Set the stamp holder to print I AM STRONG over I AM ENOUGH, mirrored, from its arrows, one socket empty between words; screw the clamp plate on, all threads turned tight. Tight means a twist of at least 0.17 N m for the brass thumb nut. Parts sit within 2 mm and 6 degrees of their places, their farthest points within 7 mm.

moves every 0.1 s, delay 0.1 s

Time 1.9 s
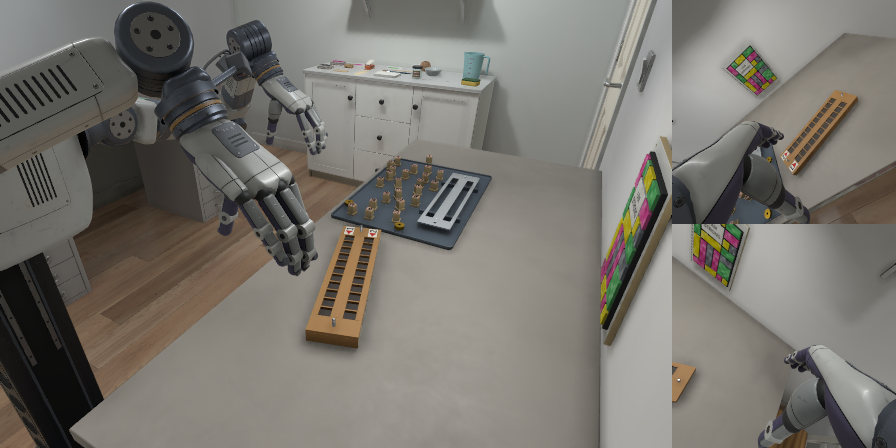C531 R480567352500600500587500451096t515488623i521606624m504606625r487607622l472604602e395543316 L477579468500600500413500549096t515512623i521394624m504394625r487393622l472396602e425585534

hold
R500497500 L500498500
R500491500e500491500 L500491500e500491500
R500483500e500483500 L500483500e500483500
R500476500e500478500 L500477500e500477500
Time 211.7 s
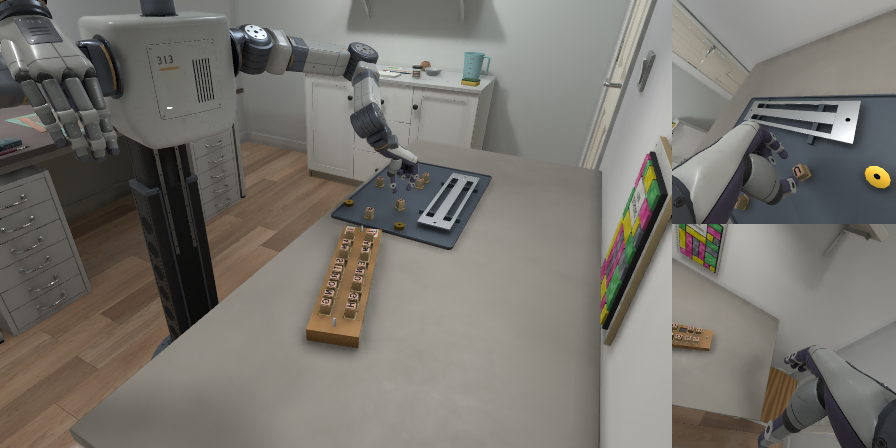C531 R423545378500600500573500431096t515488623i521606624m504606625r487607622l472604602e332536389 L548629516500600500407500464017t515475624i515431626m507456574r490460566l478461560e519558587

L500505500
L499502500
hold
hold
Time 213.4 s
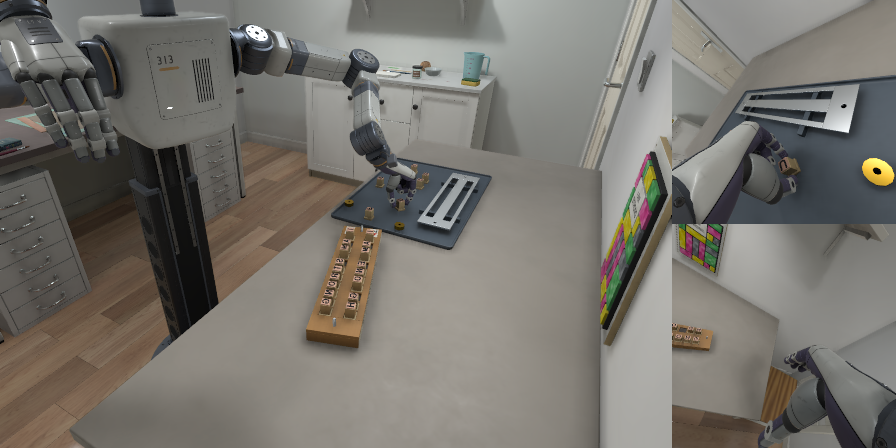C531 R423545378500600500573500431096t515488623i521606624m504606625r487607622l472604602e332536389 L547638516500600500407500463011t515472624i515435626m507456574r490460566l478461560e520562584

Lt500496500i501506500
Lt500496500i501506500
Lt499500500i500502500
Lt500493498i501507497m500500499r500500499l501500499
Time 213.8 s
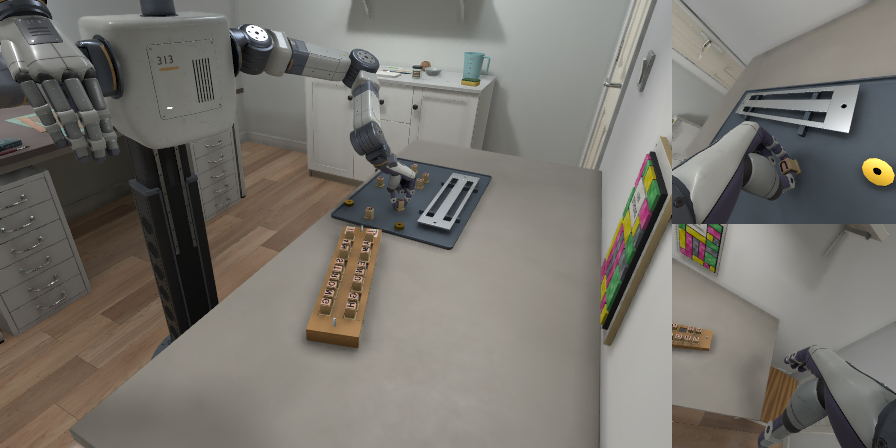C531 R423545378500600500573500431096t515488623i521606624m504606625r487607622l472604602e332536389 L547638516500600500407500463007t515470625i516439626m507456574r490460566l478461560e520562584

Lt501486496i502513495m500500497r500500497l501500497
L500499500t502482494i502516494
L500494500m500500497r500500497l501500497
L500488500t502483494i503517494m500500497r500500497l501499497
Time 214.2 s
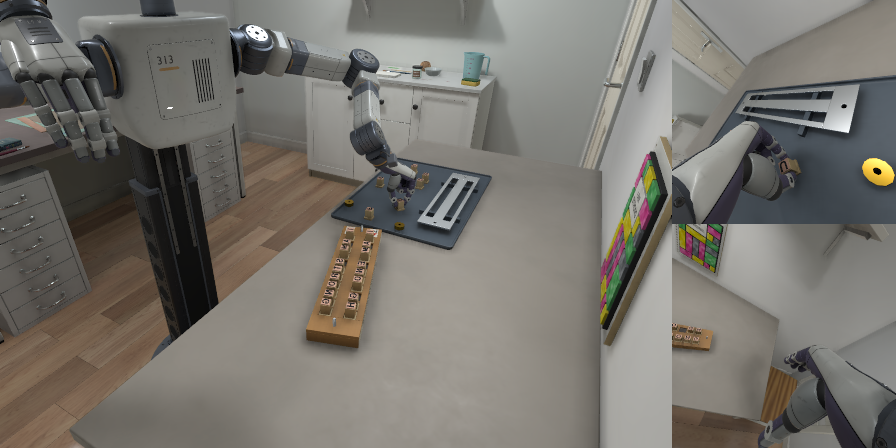C531 R423545378500600500573500431096t515488623i521606624m504606625r487607622l472604602e332536389 L547637516500600500407500463005t515468624i516440625m507456571r490460563l479461557e519561585

L500483500m500500497r500500497
L500480500m500500497r500500497l500500498
L500486500m500500497r500500497l500500498
hold
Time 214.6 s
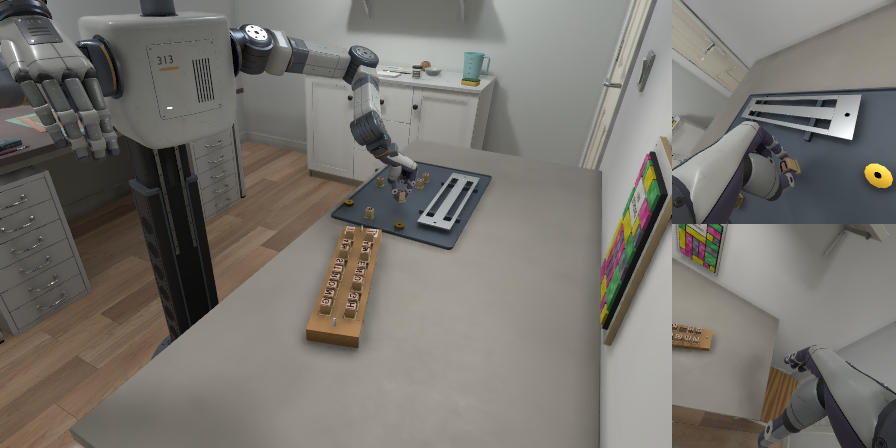C531 R423545378500600500573500431096t515488623i521606624m504606625r487607622l472604602e332536389 L547630516501600500407500463005t515468624i516440625m507456567r490460560l479461553e519559586

Lm500500497r500499498l500499498
hold
hold
L500489499m500499498r500499499l500499499
L499478496
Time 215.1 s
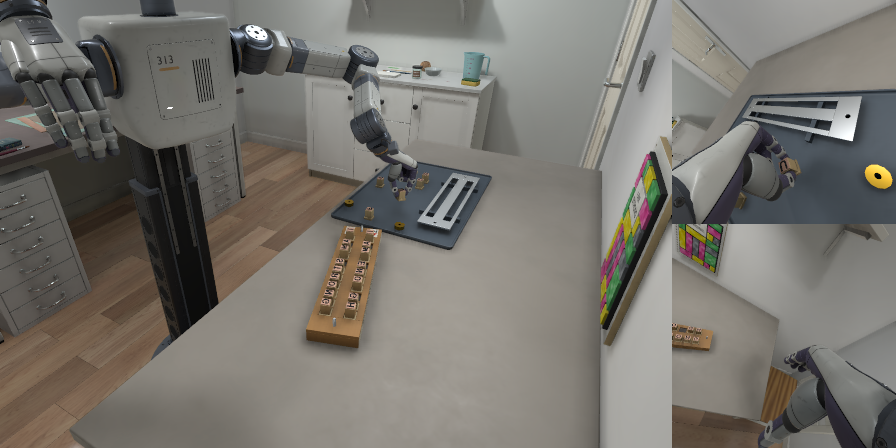C531 R423545378500600500573500431096t515488623i521606624m504606625r487607622l472604602e332536389 L547630516500600500407500463005t515468624i516440625m507456564r490459558l479460552e519558586

L495473486500502500500e505493494
L491475474500504500500r499499499l500499500
L486482459500506500500
L482491447500508501500
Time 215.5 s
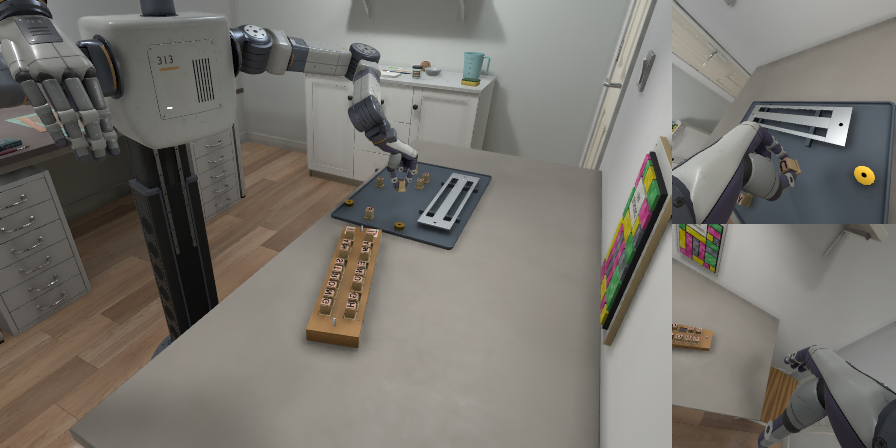C531 R423545378500600500573500431096t515488623i521606624m504606625r487607622l472604602e332536389 L545619508501600500406501466005t515468624i516440625m507455563r490458557l478458551e523558579

L480497440500509501500e514515447
L480500438500509500500e512512443
L478500438500510499500
L478500440500510500500
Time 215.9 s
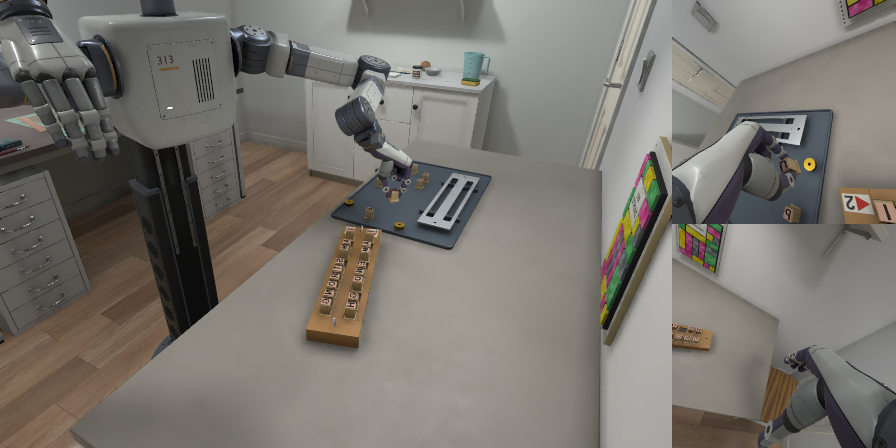C531 R423545378500600500573500431096t515488623i521606624m504606625r487607622l472604602e332536388 L536618482500600500402500479005t515468624i516440625m507455563r490458556l478458551e527564556

L478500439500510500500
L479500439500509500500e495506442
L479500439499509500500e492502444
L480500439499509500500e488502446
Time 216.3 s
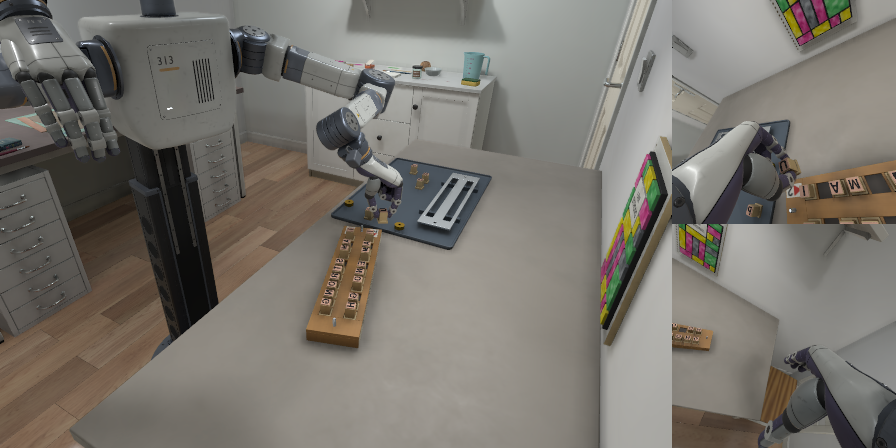C531 R423545378500600500573500431096t515488623i521606624m504606625r487607622l472604602e332536389 L527618456500600501400500493005t515468624i516440625m507455563r490458556l478458551e525567531

L479500439499510500500e484501446
L479500440499510500500e482499450
L480502442499509500500e479497451
L481505444500508500500
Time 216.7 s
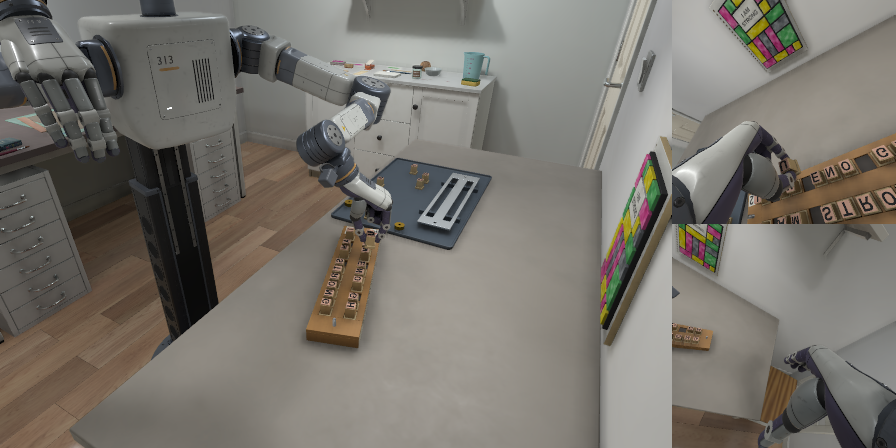C531 R423545378500600500573500431096t515488623i521606624m504606625r487607622l472604602e332536389 L518618430500600500400500508005t515468624i516440625m507455563r490458556l478458551e518567509

L484512456500507500500
L489520470499505499500
L495525485
L499526495499501500500
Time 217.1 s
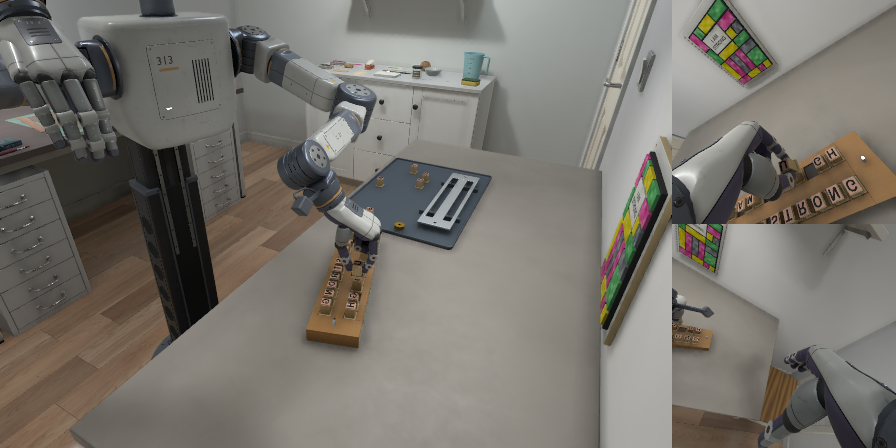C531 R423545378500600500573500431096t515488623i521606624m504606625r487607622l472604602e332536389 L511624413500600500401500516005t515468624i516440625m507455563r490458556l478458551e509570497

L501519500
L501511501
L500504500
hold
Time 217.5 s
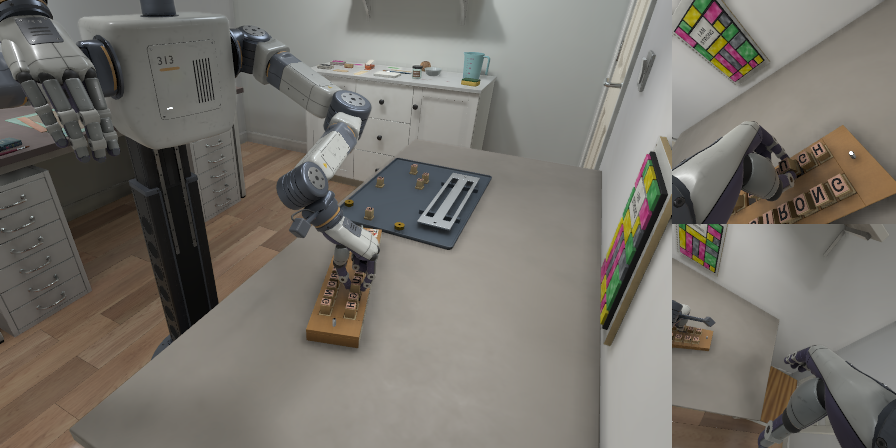C531 R423545378500600500573500431096t515488623i521606624m504606625r487607622l472604602e332536389 L512631412500600500401500517005t515468624i516440625m507455563r490458556l478458551e508572497

hold
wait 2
L500501500
L500502499
L499503499t503484495r500499499
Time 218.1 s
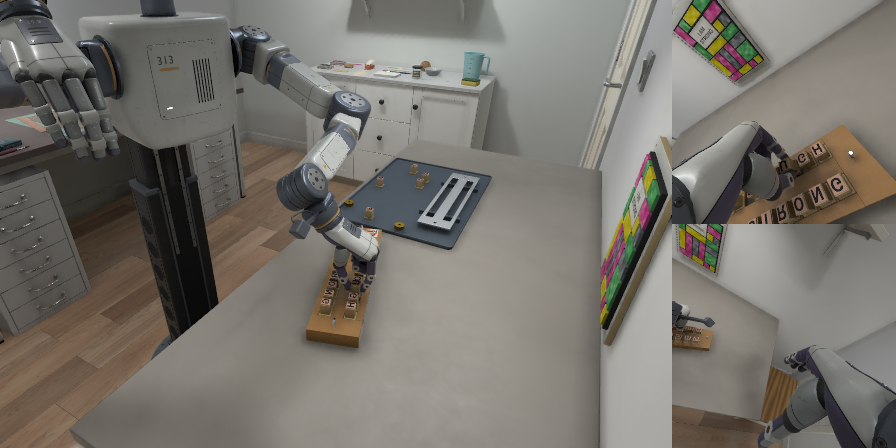C531 R423545378500600500573500431096t515488623i521606624m504606625r487607622l472604602e332536389 L511631412500600500401500517005t515468624i516440625m507455563r490458556l478458551e508573497

L499503500
L500504500
L500505500
L500505500
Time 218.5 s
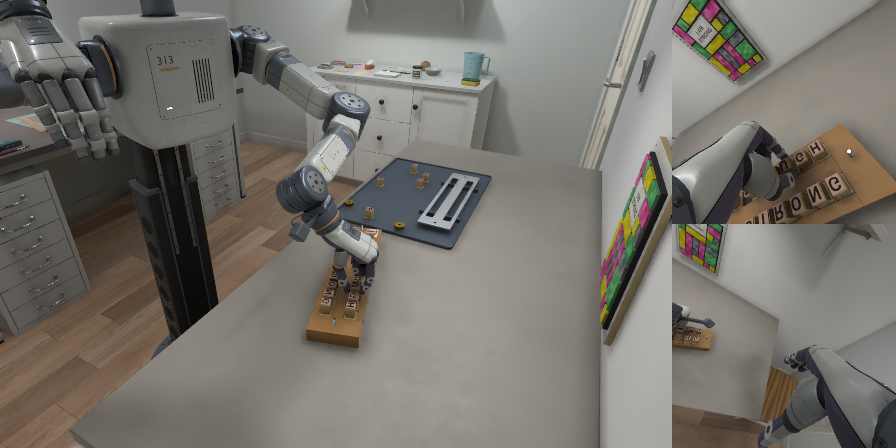C531 R423545378500600500573500431096t515488623i521606624m504606625r487607622l472604602e332536389 L511633412500600500401500517006t516468624i516440625m507455563r490457556l478458551e507574497

hold
hold
Lt501485496i502515495
Lt501493498i501507498
